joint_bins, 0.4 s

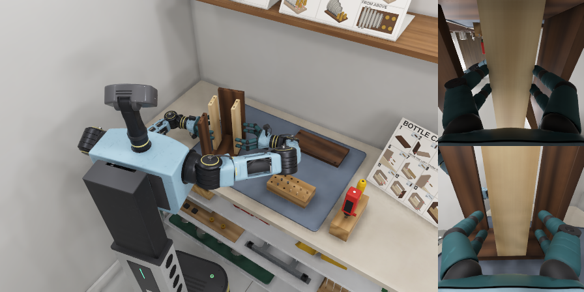R joints 77 55 -114 69 13 79 144, 495 -194 118, 0 100 -1, 100 0 0, 87, tips 19 -52 131, 19 51 131, -19 51 131, -19 -51 131. L joints 26 14 -30 79 -69 64 7, 494 -58 119, 0 -100 0, 100 0 0, 62, tips 19 39 130, 19 -40 131, -19 -40 131, -19 39 131. Torso joints 716. Base. Camera -655 -645 1291, 63 32 -71, 37 -92 -8

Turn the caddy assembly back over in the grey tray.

126 130 129 113 126 144 130 197 128 128 128 128 128 128 128 128 128 128 128 128 128 128 128 128 128 128 128 108 128 128 128 128 128 128 128 128 128 128 128 128 128 128 128 128
